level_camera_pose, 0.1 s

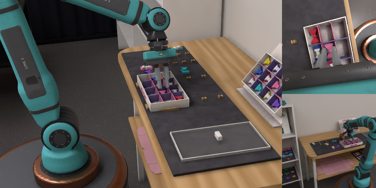R 49 599 1260, 8 92 -38, -98 1 -20, 16. Camera 658, -2 45 89, 100 5 0
R512650565508592462402501480016

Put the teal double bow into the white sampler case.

R513641571506592462401500486016
